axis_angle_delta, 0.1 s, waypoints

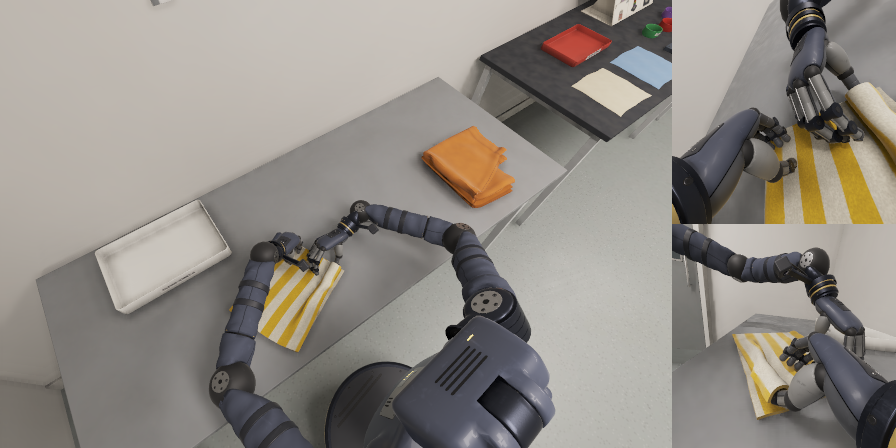R 496 -144 830, -34 62 -71, 42 77 47, 47, tips 15 16 124, 21 78 125, 4 78 125, -12 78 122, -28 80 110. L 605 -109 829, 0 0 -100, -40 92 0, 26, tips 15 -26 125, 21 -68 126, 4 -67 126, -13 -67 122, -28 -69 109. Base. Camera 177 139 1817, 36 -37 -86, -72 -69 0

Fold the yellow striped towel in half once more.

right position: 0.0 0.0 -0.3; rotation: 0.55 0.84 0.02 0.7; gripper: 5.2; thumb: -0.5 -0.6 0.0; index: 0.0 0.1 -0.1; middle: 0.0 0.0 0.0; ring: 0.0 0.0 0.0; little: 0.0 0.0 0.0
left position: 0.0 0.0 -0.1; gripper: 2.6; thumb: 0.0 0.1 -0.1; index: 0.0 -0.1 -0.1; middle: 0.0 0.0 0.1; little: 0.0 0.0 0.0
base: 0.0 0.0 0.0
